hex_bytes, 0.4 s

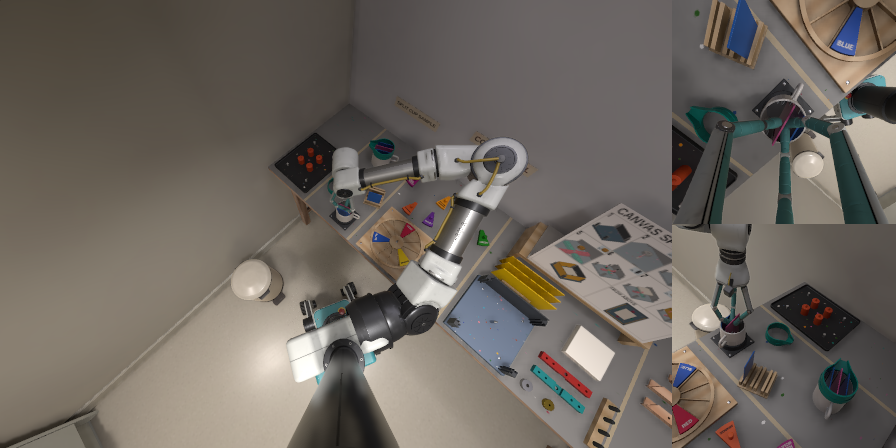R 36 849 401, 3 100 -2, -47 0 -88, 4, tips 0 -10 199, 7 4 199, -5 5 199. Base. Camera 1783, 0 93 36, 100 0 0

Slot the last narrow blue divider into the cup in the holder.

9086D46468177F27ACD0980077D7FD8938517FD75F8527FD800800800
